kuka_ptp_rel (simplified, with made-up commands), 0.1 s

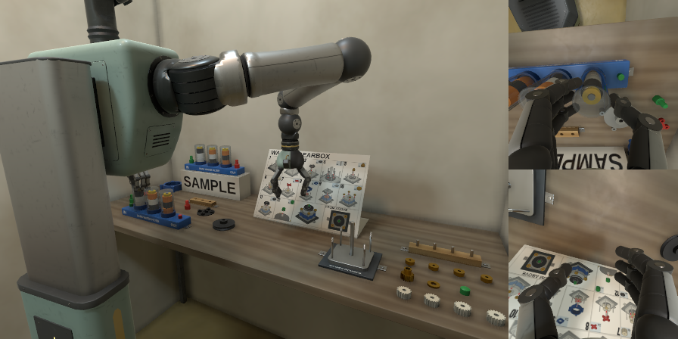R joints 108 59 -120 115 -73 2 43, 460 -323 983, 0 -1 -100, -20 98 -1, 66, tips 0 -43 145, 23 41 146, 0 42 146, -23 41 146. L joints 102 65 -117 115 -72 0 30, 440 347 956, -1 -3 -100, 31 95 -4, 49, tips 0 32 145, 23 -25 146, 0 -35 147, -23 -28 146. Torso joints 812. Base. Camera -486 -590 1291, 90 38 -22, 38 -92 -3

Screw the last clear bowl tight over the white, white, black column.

R: GRIP(66.2)
L: PTP_REL {A1 -0.01, A2 -0.44, A3 -0.13, A4 -0.40, A5 -0.18, A6 0.21, A7 -11.48}
L: GRIP(34.3)
L: SET_thumb({thumb_x 0.0, thumb_y 1.4, thumb_z 0.1})
